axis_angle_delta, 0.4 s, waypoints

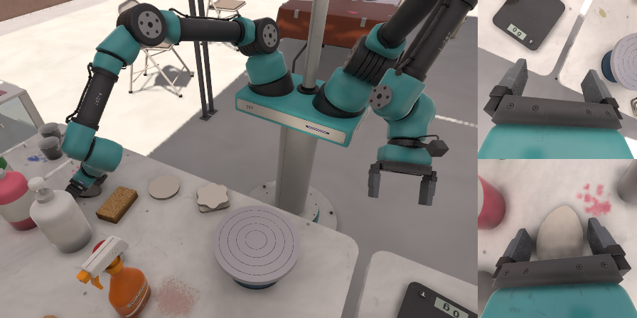R 766 -401 23, 26 -65 -71, -93 -37 0, 94. L 484 422 192, 68 25 -69, 38 -92 4, 94. Camera 1018 381 683, -61 -43 -67, -56 83 -3

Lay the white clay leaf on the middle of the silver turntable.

right position: 0.0 0.0 0.0; gripper: 7.0
